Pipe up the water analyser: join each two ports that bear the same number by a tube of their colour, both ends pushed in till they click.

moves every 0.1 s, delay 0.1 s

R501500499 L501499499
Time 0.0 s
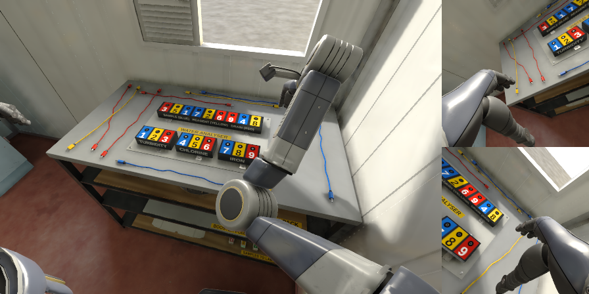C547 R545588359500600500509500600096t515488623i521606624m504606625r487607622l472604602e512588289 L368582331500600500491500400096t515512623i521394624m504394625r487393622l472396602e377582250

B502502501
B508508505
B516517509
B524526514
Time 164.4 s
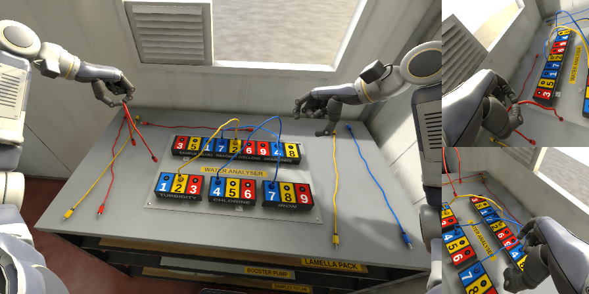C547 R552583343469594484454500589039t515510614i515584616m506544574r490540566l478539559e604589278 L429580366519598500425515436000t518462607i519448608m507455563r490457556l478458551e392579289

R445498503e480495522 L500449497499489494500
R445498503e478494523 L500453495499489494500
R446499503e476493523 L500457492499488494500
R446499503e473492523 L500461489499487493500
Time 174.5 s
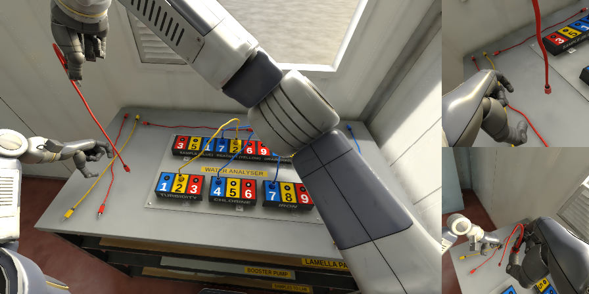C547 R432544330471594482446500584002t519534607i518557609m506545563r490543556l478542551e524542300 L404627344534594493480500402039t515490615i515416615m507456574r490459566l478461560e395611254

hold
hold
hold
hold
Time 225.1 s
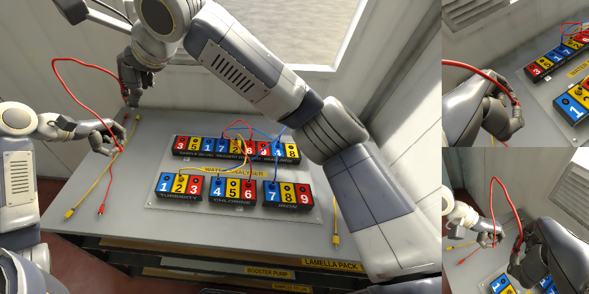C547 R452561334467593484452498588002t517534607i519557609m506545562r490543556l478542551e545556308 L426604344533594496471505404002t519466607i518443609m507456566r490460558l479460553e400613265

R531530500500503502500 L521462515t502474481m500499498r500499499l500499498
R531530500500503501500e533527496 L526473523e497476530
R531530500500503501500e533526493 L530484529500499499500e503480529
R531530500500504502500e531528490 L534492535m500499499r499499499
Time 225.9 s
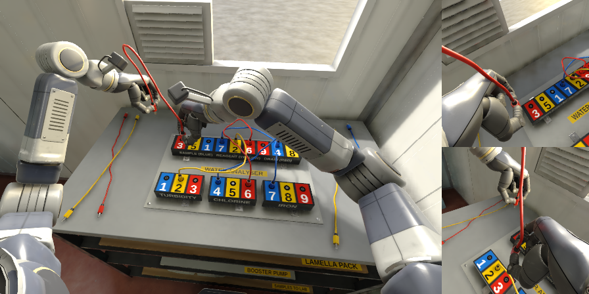C547 R476588334460591488461495592002t517534607i519557609m506545562r490543556l478542551e572582302 L451588369534594494472504404002t519466607i518443609m507455563r490458556l478458551e402593292

R506533499 L526512529
R503534499500500500500 L518521520
R501534499e505520488 L511530512501499499500
R500534498e504518488 L506537505
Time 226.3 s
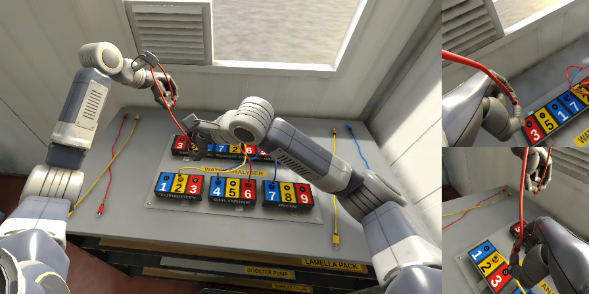C547 R478604334460591488461496592002t517534607i519557609m506545562r490543556l478542551e576593296 L461595381535594494473504404002t519466607i518443609m507455563r490458556l478458551e410591299

R500533499e503518487 L501541501
R500531499t504524484i507473475e502516488 L500542499
R501527499e502514489 L500540498
R502523499e501512491 L500534498
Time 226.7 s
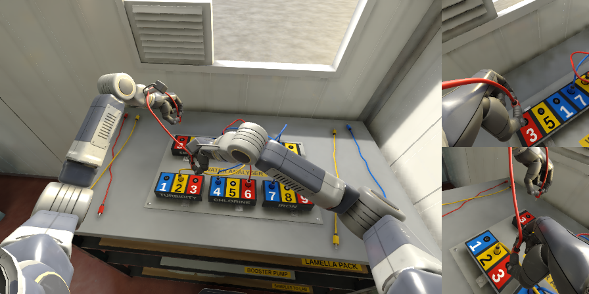C547 R478618334460591488461496592002t517534607i519557609m506545562r490543556l478542551e578600290 L462613382536593495473505404002t519466607i518443609m507455563r490458556l478458551e413600295

R501518499e501509493 L501528499
R500513499t503527480i507473478 L501521499500500501500
R500509499 L500514499
R501506499 L500508499
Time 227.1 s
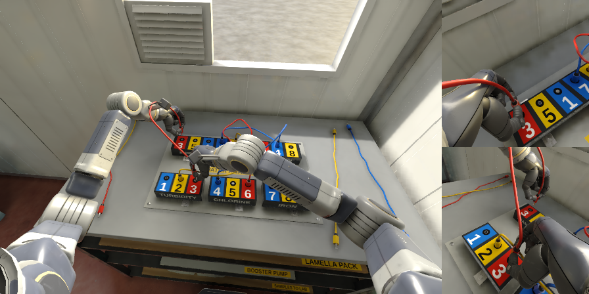C547 R478625334460591488461495592002t519534607i518557609m506545562r490543556l478542551e578605287 L462624382535594495473504404002t519466607i518443609m507455563r490458556l478458551e415606291

R501504500 L501504499
L501501499
hold
hold
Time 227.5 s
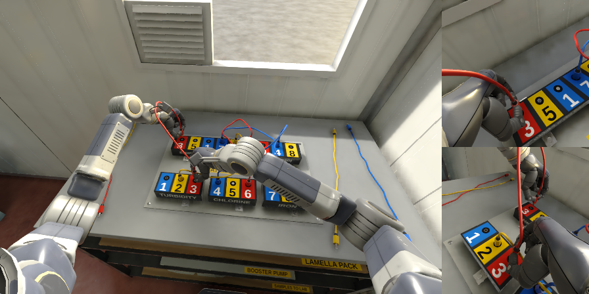C547 R478627335460591488461495592002t519534607i518557609m506545562r490543556l478542551e578606286 L462626382535594494473504404002t519466607i518443609m507455563r490458556l478458551e415607290

hold
R500500499t503528479i507472477 L500500499t501474480i507526477r500499500
R500502499 L500501499
R500504499 L499503499
R500506499 L499504499
R501507499 L499505499
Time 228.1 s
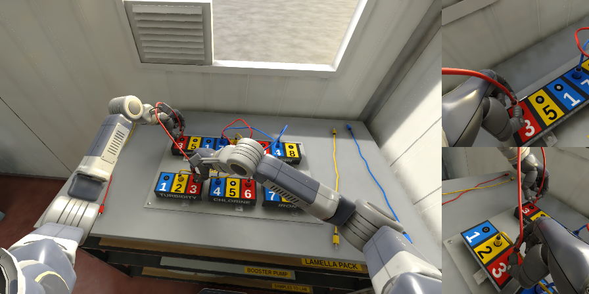C547 R478628335460591488461495592002t519534607i518557609m506545562r490543556l478542551e578606286 L462628382535594495473504404002t519466607i518443609m507455563r490457556l478458551e415608290

R501507499 L500506499
R500507499 L501506499
R500508499 L501506499
R501508499 L500506499
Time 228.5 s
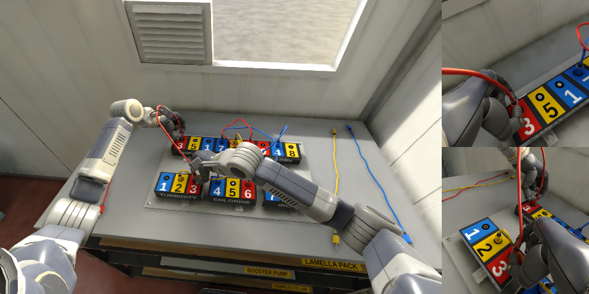C547 R478631335460591488461495592002t519534607i518557609m506545562r490543556l478542551e578608285 L461630382535594494473504404002t519466607i518443609m507455563r490457556l478458551e416609289

R501509499 L500507499
R500509499 L501508499
R500508499 L501510499
L501508499
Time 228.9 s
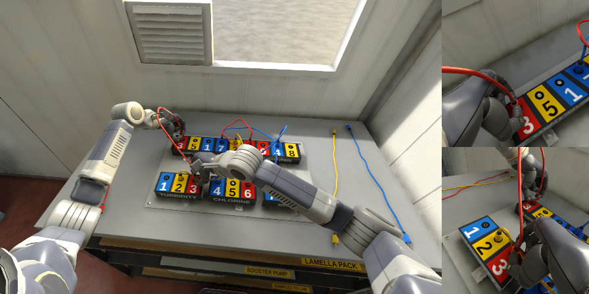C547 R478633335459591488461495592002t519534607i518557609m506545562r490543556l478542551e578609284 L461632383535594495474505404002t519466607i518443609m507455563r490457556l478458551e416610289

L500508499499500500500
hold
L501508499
hold
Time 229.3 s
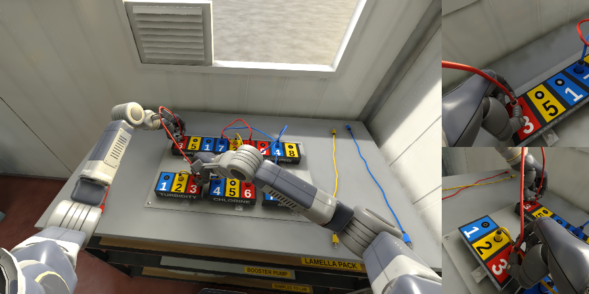C547 R478633336459591489462494592002t519534607i518557609m506545562r490543556l478542551e578609284 L461632383535593495474505404002t519466607i518442608m507455563r490457556l478458551e416610289

Lt500475482i507527477
hold
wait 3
R501503498t503528480i507472477 L502503499t500480488i505522484e498498500
R502500498t501521486i505478484m500500503r500499502l500499501 L503499499t500493496i502509495
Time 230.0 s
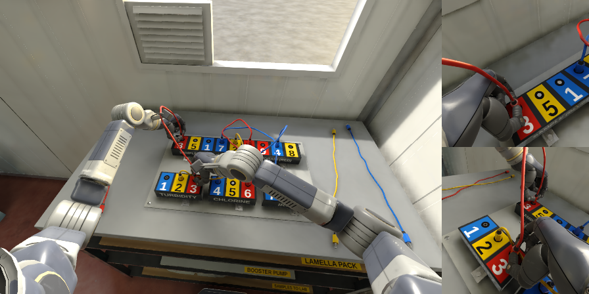C547 R478633336459591488462495592002t519534607i518557609m506545562r490543556l478542551e578609284 L461632383535593495474505404002t519466607i518442608m507455563r490457556l478458551e416610289

Rt499508496i501493494m500499506r500499504l501498506 L503498498t500501500i500499500
R501499498t498497499i499505498m500499510r500497507 L502497498t500502500i499498500
R501497498500500498500t498495500i499507499r500498508l501498507 L502495498t500504500i499496500
R501493498500500497500t498494500i499508499m500500505r500499505 L501492499499500501500t500505501i499496500
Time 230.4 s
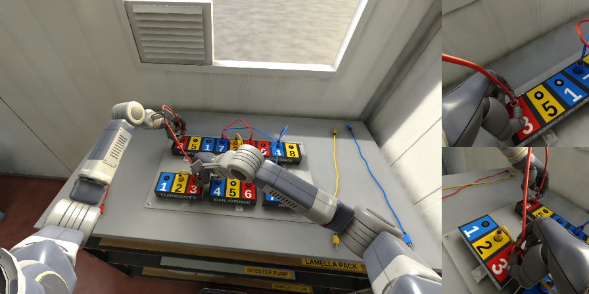C547 R478633334461591488461496592003t518533606i518559607m506543570r490541561l478540556e578609283 L462632382535593494474504404005t519468607i518441609m507455563r490457556l478458551e416609288

R501489498499500496500i499506500m500500502e499488512 L501490499498500501500t500504499i500495499m500501505r500501502l500501504
R501487499499500495500t500499500m500500502r500500501e498485514 L500488499498500501500t499501499m500502507r500502506l500501503
R500488499500500496500r500500501e496488511 L500489499498500501500t499499499m500501508r500501504l501502506
R499491498500500497500t500501500i500499501 L500492499499500501500m500500506l500500503
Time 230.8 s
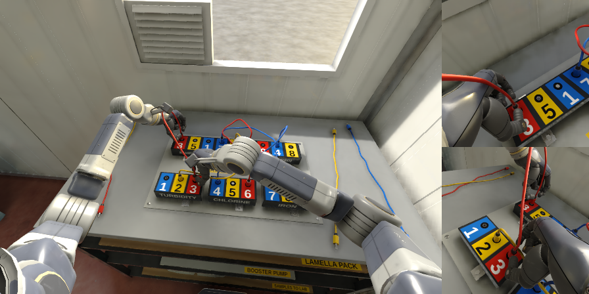C547 R479628334466593487461499592011t517529606i517566607m506543574r490540565l479539559e577604288 L462628382534594492474501404011t518472606i518436608m507456568r490459560l478460554e415607290

Rt500501500i500498501 L501496498m500500505r500500502l500500503
R501498499 Ll500500502
Lr500500502
Lr500500502
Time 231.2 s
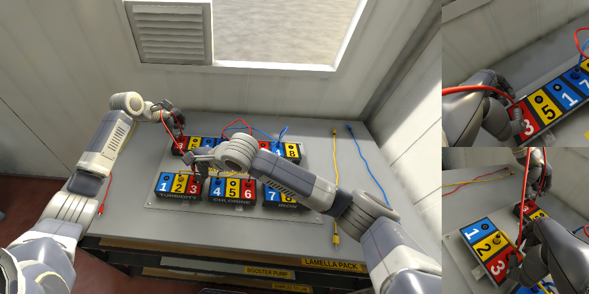C547 R479627334468594487461500592010t517530606i517565608m506544574r490540566l479539559e576602290 L462626381533594491474500404010t518471606i518436608m507457574r490459562l478460558e415606291

Lr500500502l501500501
Lr500500502
R500500499 Ll501500501
Lr500501501
R500500499 Lr500501501l500501501
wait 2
Rt500504500i501494500 Lt499495500i500505500
hold
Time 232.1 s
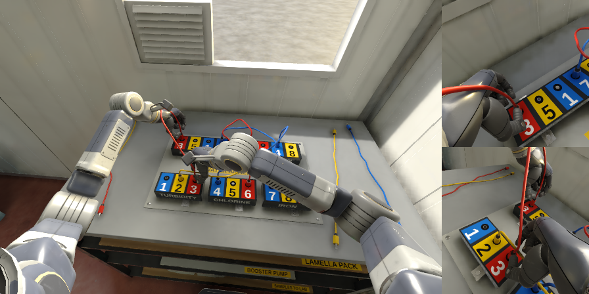C547 R478627334468594487461500592009t517530606i517565608m506544574r490540566l479539559e576602290 L462626381533594491474500404010t518471606i518435608m507457574r490460566l479461560e415606291

Ri501494500 Lt500496500i500505500
Rt500502500i500494500 Lt500498500i500505500
Ri500494499 Li500505500
Rt500502500i501494499 Lt500498500i501505500
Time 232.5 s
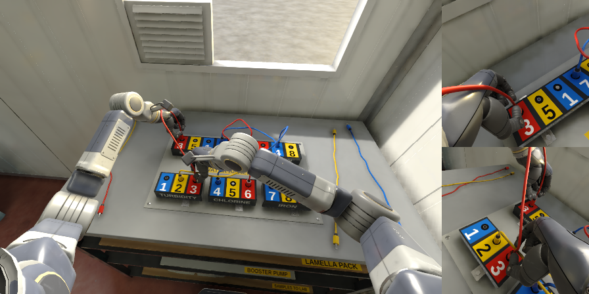C547 R478627334468594487461500592002t517534607i518559609m506544574r490540566l479539559e576602290 L462626381533594491474500404002t517466606i518441608m507457574r490460566l478461560e415606291

Rt500503500i501493499 Lt500498500i500505500
Rt500503500i500498499 Lt500497500i500505500
Rt500503500 Lt500497500i501505499
Rt500504499 Lt500496500i501505499
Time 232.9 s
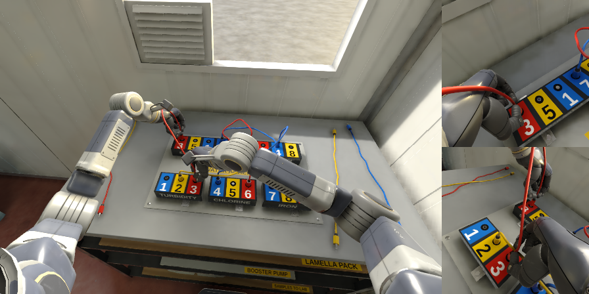C547 R478627334468594487461500592000t517536607i518556610m506544574r490540566l479539559e576602290 L462626381533594491474500404000t517464607i519446608m507457574r490460566l478461560e415606291

Lt500495499i500501499
Rt500504499 Lt501495497i501506496
Rt500499499 Lt502484489i503516488m500500497r500499498l501499498
Rt501506496i502491494m500500498r500500499l500500499 Lt504475481i506524479r500500497
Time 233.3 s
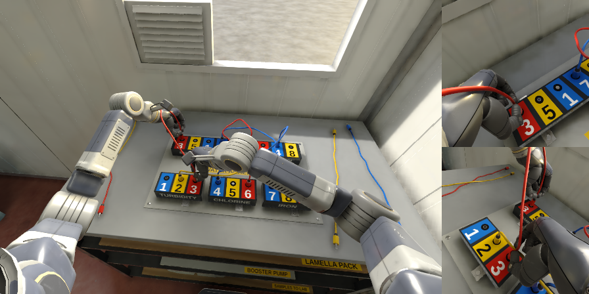C547 R478627334468594487461500592000t517538607i518558610m506544575r490540566l479539559e576602290 L462626382533594491474500404000t517463607i519446609m507457574r490460566l478461560e415606292

Rt501503499i501495497m500500499r500501500l501500500 Lt504473479i506526477m500500497l501500497
Rt502514493i503486491m500500498r500500498l500501499 Lm500500497r500500497l501500497
R501500499t503522485i505478483m500500497r500500497l501500497 L501499499i506525478m500500497r500500497
R501502499t505526480i507474478r500500497l501500497 L501501499m500500497r500500497l500500498
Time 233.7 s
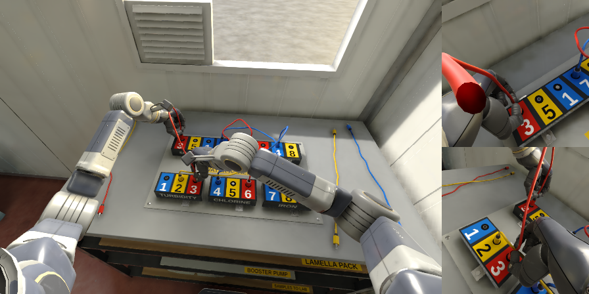C547 R478627334468594487461500592000t517538606i518557609m506544573r490540565l479539559e576602290 L462627381533594491474500404000t518462606i519447608m507456571r490460563l479461557e415606291

R501505499i506475479m500500497r500500497l501501497 L501504499m500500497r500500497l500500498
R501508498t504523483i505477481m500500497r500500497l501501498 L501506498m500500497l500500498
R501511498m500500497l500500498 L501509498m500500497r500499497l500499498
R501515498t505524483i506476481m500500497r500500497l500500498 L500512498i506525479m500500497l500499498
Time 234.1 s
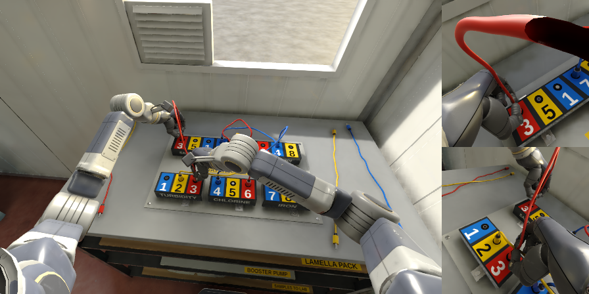C547 R478628335468594488461499592000t518540604i519555607m507544569r490540561l479540555e576603290 L462627382534594492474501404000t518461605i519447607m507456566r490460559l479461554e415606292

R500517498m500500497l500500498 L501514498m500499498
R498518497t504523484m500500497r500501497l500501498 L502516498t503475482i506526480m500499498r500499499l500499499
R498518498i505476483m500500497l500501498 L502518499i506526481l500499499
R499515500 L501519501t503476484r499499499
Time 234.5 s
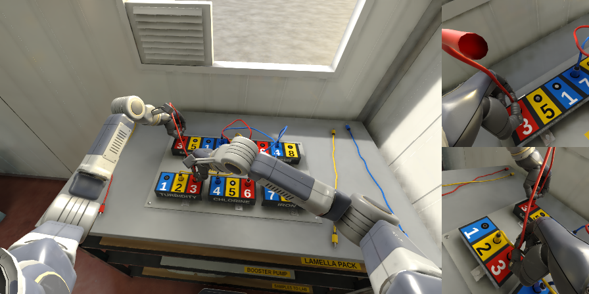C547 R478629336467594489461498592000t518541603i519555606m507544566r490540559l479540553e576604290 L462628383534594493474502404000t519461604i519446606m507456564r490459557l479460552e415607292

R501514501t504523485m500501498r500501499l500501499 L500520501r499499499l500499499
R502514501 L498520500i506525482
R503514500r499502499 L497520498i506525483r500499499
R503514499 L498519497
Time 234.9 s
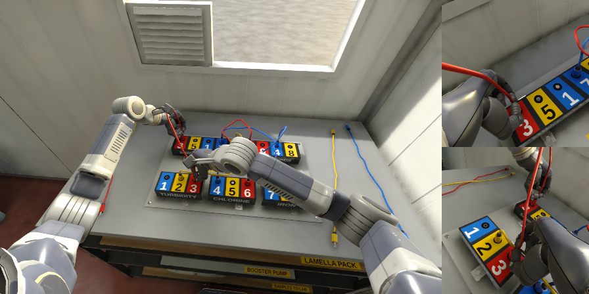C547 R478630337467594489461498592000t518541603i519555606m507545563r490541557l478541551e576604291 L462629384534594493474503404000t519461603i519447605m507455563r490458556l478458551e415607293

R503514498 L500515496
R502514497 L501515496
R501514497 L502515496
R501514498 L502515497
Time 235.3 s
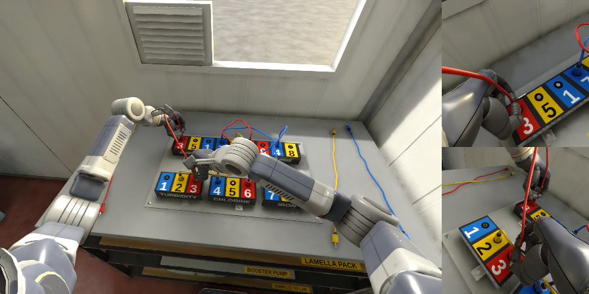C547 R478630336467594489461497592000t518541603i519556606m507545563r490543556l478542551e576605289 L462630383534594493474502403000t519461603i519447605m507455563r490457556l478458551e415608292

R501514499 L502515498
hold
hold
R501504499 L502503498
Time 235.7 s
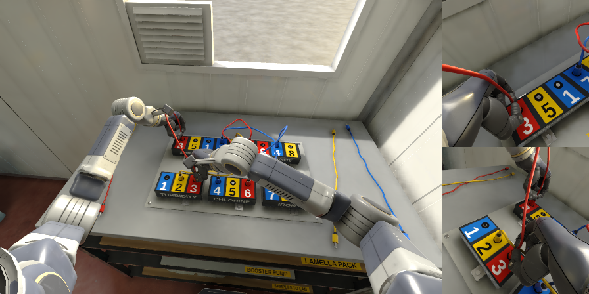C547 R478630336467594489461498592000t518541603i519556606m507545563r490543556l478542551e576605290 L462630383534594493474502403000t519461603i519447605m507455563r490457556l478458551e415608292

R501495499e501493505 L503493499
R501494499 L503492499t503475483i506526481
Rt505523482i506475480
R502499497t505525481i506475479 L501499497t504474481
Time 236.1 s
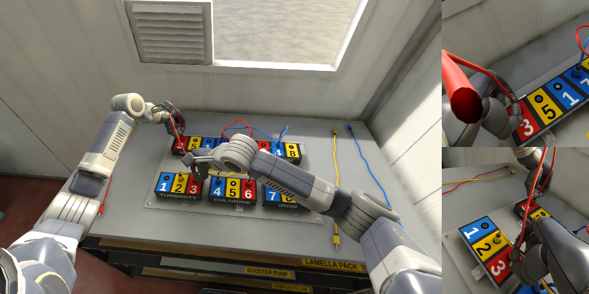C547 R478628334469594487461500592000t517540605i519555608m507545563r490543556l478542551e576602289 L462628381533594491474500404000t518461606i519447608m507455563r490457556l478458551e416606291

R501502498 L501502498t504474480i507526478
hold
Rt505523483i506476481
Rt504522484
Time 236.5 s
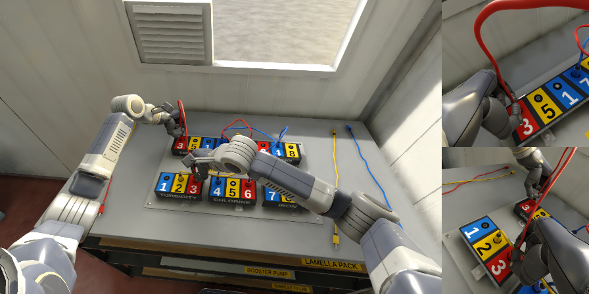C547 R478629334468594487461500592000t517541605i519555608m507545563r490543556l478542551e576603289 L462628381533594491474500404000t518461606i519447608m507455563r490457556l478458551e416607291

Rt505524482i506475480
Rt505525481i506475479
hold
Rt505524482i506475480 Lt503475481i506525479
R502501499t503516489i504483487m500499503r500499502l500499501 L501501499t502484492i504516490m500500503r500501502l500501501
R503501499t501500499i500500496m500499506r500499504l500499503 L500501499t499508506i499492505m500502507r500501504l501502505
